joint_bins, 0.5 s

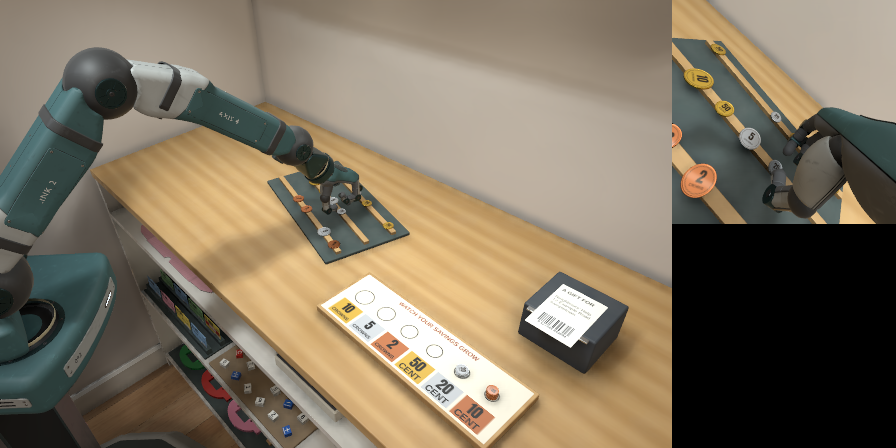R joints -35 39 91 13 0, 582 389 24, 0 0 -100, 82 58 0, 12, tips 18 28 106, 18 66 108, 7 43 74. Torso joints 553. Camera 605 -563 694, -3 80 -60, 100 0 -6

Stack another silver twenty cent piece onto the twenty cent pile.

128 131 128 124 128 32 128 128 128 128 128 128 128 128 128 128
